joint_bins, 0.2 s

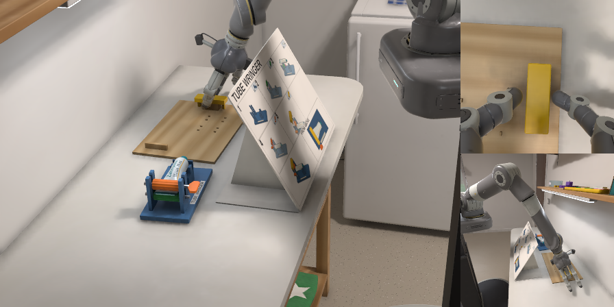R joints 66 62 15 89 10 11 36, 510 -521 48, 39 -16 -91, -37 -93 0, 36, tips 0 -31 176, 30 125 157, 0 29 178, -30 119 162. Torso joints 881. Base. Camera 524 1407 911, -3 -88 -48, -100 6 -5

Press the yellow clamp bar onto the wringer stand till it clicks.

127 128 127 128 128 127 128 43 128 128 127 128 127 129 128 127 127 128 128 128 128 128 128 128
